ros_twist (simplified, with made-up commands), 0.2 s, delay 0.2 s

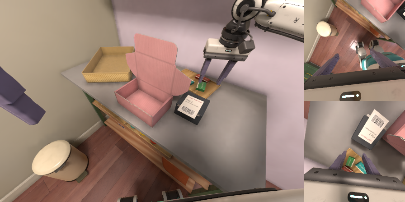R 512 -308 148, 12 -6 -99, 35 94 -1, 65. L 260 220 311, 0 0 -100, 0 -100 0, 128. Base. Camera 149 -9 436, 68 -8 -73, -11 -99 0

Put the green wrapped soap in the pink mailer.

right_twist: {linear: {x: 0.182, y: -0.095, z: -0.166}, angular: {x: -0.03, y: -0.18, z: -0.39}}
right_gripper: {position: 0.065}
left_twist: {linear: {x: 0.000, y: 0.000, z: 0.000}, angular: {x: 0.00, y: 0.00, z: 0.00}}
left_gripper: {position: 0.128}
cmd_vel: {linear: {x: 0.000, y: 0.000}, angular: {z: 0.00}}
